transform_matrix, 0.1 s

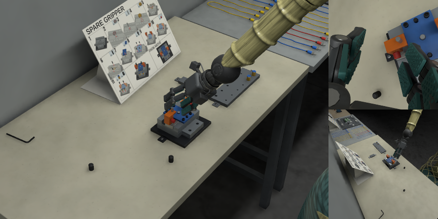R 794 -152 143, 58 29 -76, -33 -77 -54, 58. Base. Camera -152 729 1164, 59 -51 -63, -66 -75 0
matrix: 0.746 -0.331 0.578 0.794 -0.567 -0.771 0.290 -0.152 0.350 -0.544 -0.762 0.143; gripper: 0.058
base: 0.000 0.000 0.000

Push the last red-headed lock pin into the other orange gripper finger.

matrix: 0.677 -0.617 0.400 0.801 -0.725 -0.653 0.220 -0.148 0.125 -0.439 -0.890 0.147
